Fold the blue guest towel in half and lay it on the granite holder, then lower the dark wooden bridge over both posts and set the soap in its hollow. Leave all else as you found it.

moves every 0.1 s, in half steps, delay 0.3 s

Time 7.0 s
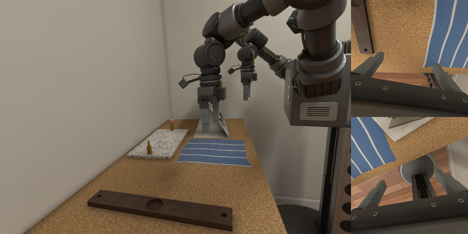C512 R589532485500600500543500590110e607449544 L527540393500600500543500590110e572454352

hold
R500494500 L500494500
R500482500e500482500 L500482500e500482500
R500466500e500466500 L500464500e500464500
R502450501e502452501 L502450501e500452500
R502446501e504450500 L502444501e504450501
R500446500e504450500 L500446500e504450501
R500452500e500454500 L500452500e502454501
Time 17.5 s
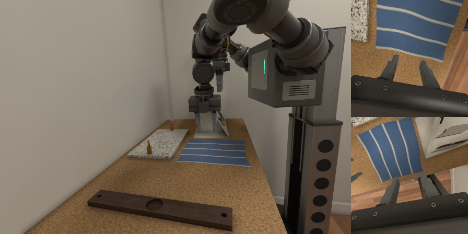C512 R551519464499600502534499594047e544432524 L527550418505598517596500473048e536460350

R493546502501538501500 L506518508
R493546502501538501500 L506518508
R495548503501540501500 L505520510
R495548503501540501500 L505518510
R495548503503538503500 L503518508
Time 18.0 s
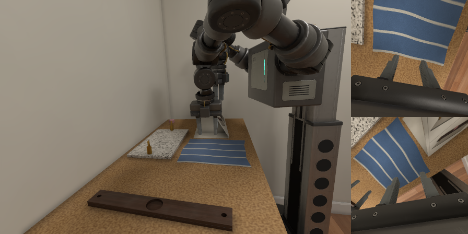C512 R549532465499600504566498575047e538442520 L529555420505598517596500473048e533463353

R493548502503538503500 L506518508
R493548502503538503500 L506520508
R493546502501540501500 L506520508
R495546503501538501500 L505518510
R495546503501538501500 L505518510
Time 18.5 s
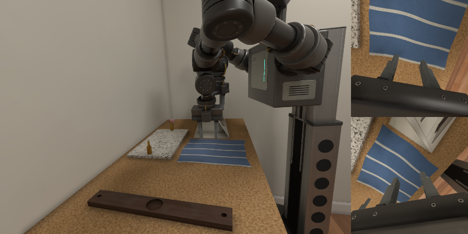C512 R547543466499600506585497552047e535450517 L530560422505598517596500473048e531466355

R495546503503538503500 L505518510
R493548502503540503500 L505518510
R493548502501538501500 L503518508
R495546503501538501500 L506520508
R495546503501538501500 L506520508
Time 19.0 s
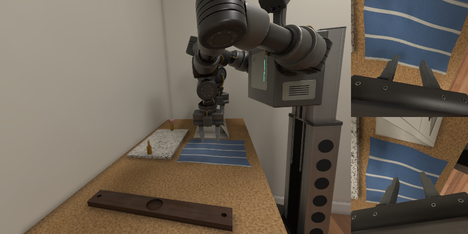C512 R545556466500600509598498517047e531462514 L531565425505598517596500473048e527470358

R496546502502538504500 L506518508
R496544502501536501500 L505516507
R494538500501532501500 L505514507e492504515
R496528502501524501500 L503510505
R499518501500514503500 L502506504
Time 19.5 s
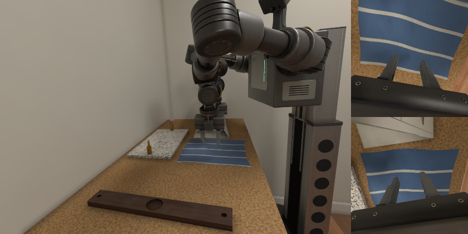C512 R544568467502599510599499485047e529472513 L532570427505598517596500473048e525474360

R500508500
R500502500500502500500
hold
hold
R500504500 L500506500
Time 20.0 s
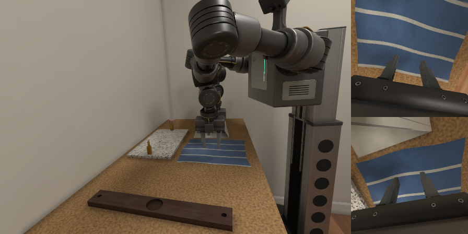C512 R543572467502599510596500473047e528476512 L532571428505598517596500473048e524475362

R500512500 L500514500
R501524499 L500524500
R500532497 L500532500
R500536497500502500500e500522492 L497538500
R500536500 L499538499500502500500
R500532500 L500532500
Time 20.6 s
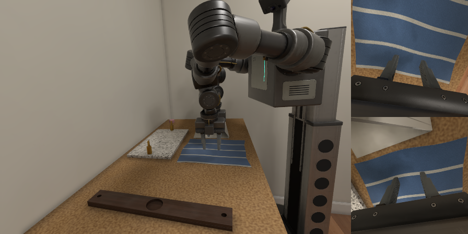C512 R543574467503599510596500473047e528478512 L533574427505598517596500473048e524477362

R500524500 L500524500
R500514500 L501516501
R500508500 L500510500
R500506500
hold
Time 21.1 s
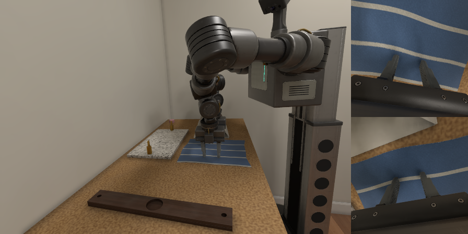C512 R543583466503599510596500472047e528484510 L532582427505598517596500472048e523484362

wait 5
R500504500
hold
hold
R500504500500500500497 L500506500501500499497
hold
hold
R500504500500500500497 L500506500499500499497
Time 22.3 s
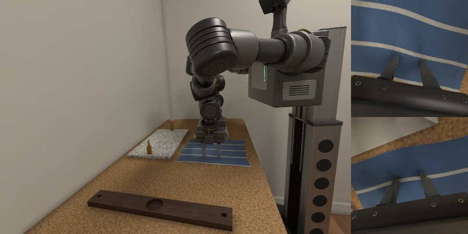C512 R543583466503599510596500472047e528484510 L532583427505598517596500472048e523484362

hold
R499504501500500500497 L500506500499500499497
hold
R499504501501500499497 L503506500501500499497
hold
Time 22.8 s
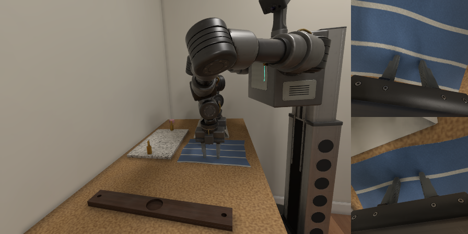C512 R543583466503599510596500472041e528484510 L532583428505598517596500472043e523484363

R500504500500500500497 L503506500501500499497
hold
R501504501500500500497 L501506499499500499497
hold
R499504501501500499497 L501506499499500499497
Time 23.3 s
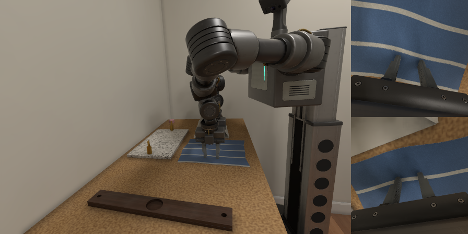C512 R543583466503599510596500472037e528484510 L532583428505598517596500472040e523484362

hold
R500504500500500500497 L501506499501500499497
hold
R501504501500500500497 L501506499501500499497
L501506499499500499500
